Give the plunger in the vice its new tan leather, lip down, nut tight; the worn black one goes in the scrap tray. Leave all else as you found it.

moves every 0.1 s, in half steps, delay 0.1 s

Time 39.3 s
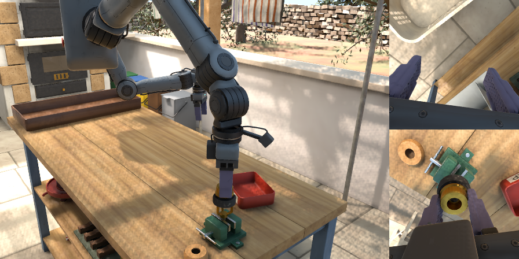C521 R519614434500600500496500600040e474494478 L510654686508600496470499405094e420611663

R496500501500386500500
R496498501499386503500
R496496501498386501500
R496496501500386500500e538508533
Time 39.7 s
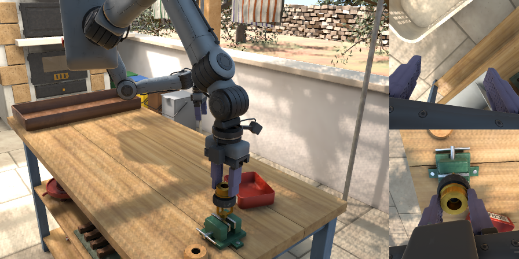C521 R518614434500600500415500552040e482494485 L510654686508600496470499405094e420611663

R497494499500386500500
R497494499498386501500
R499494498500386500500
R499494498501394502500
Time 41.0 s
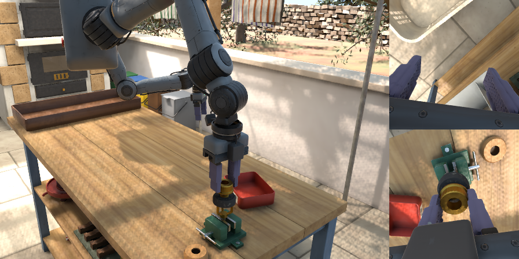C521 R517610435500600500412500452040e490495494 L510654686508600496470499405094e420611663

R464484528500558500500
R443506544500566500500
R429526553500570500500
R436546549500578500500
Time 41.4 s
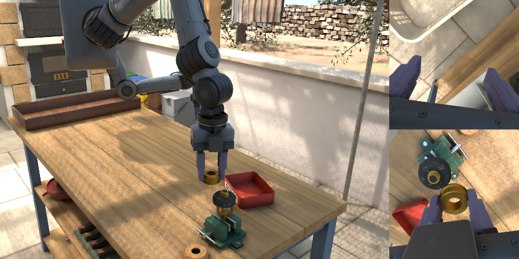C521 R506611444500600500400500499040e486487496 L510654686508600496470499405094e420611663

R450560537499586503500
R466570525499594503500e488524463
R479576519500598500500e486536452
R481578515499598498500e480544447
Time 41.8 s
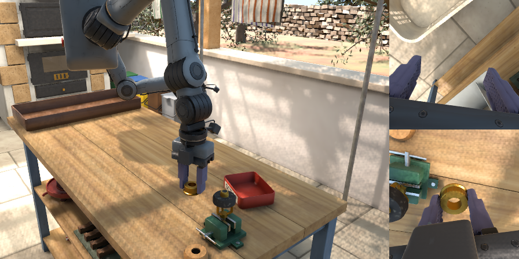C521 R498624449499600500418499557040e484489491 L510654686508600496470499405094e420611663

R484574513499594498500e476546449
R489566509500580500500
R496556505500564500500
R498540501500540500500
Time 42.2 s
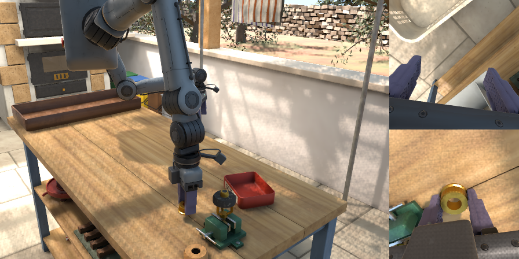C521 R495640452500600500469499595040e479499480 L510654686508600496470499405094e420611663

R500526500500518500518
R501512497498506501500
R500502500
hold
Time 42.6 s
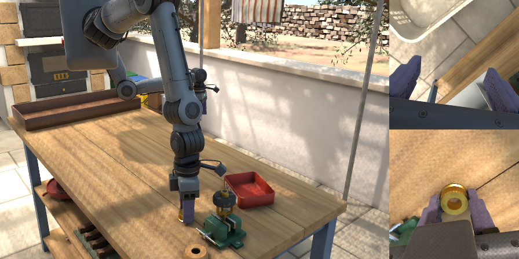C521 R495645452499600500483500599057e477504476 L510654686508600496470499405094e420611663

hold
hold
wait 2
R502478499499514498505
R507456496497530495510
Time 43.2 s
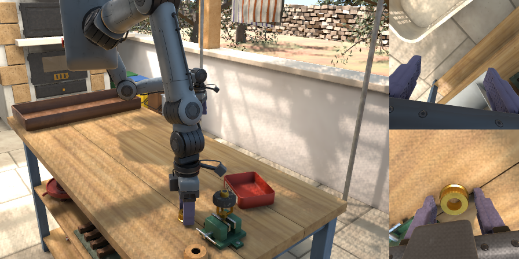C521 R495644452499600500484500599058e477503476 L510654686508600496470499405094e420611663

R518442488489542486500
R529436479480552477512
R541434471475558466500e477446515
R548436464473560458500e477456512
